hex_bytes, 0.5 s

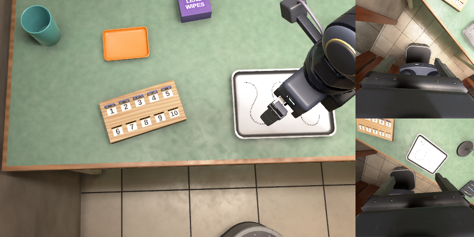R 190 554 146, 0 100 0, 79 0 61, 110. L -63 521 -138, 0 100 0, 79 0 61, 110. Camera 843, 0 98 19, 100 0 0

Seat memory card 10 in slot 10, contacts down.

8008066A48008008000008027FF698800800800000
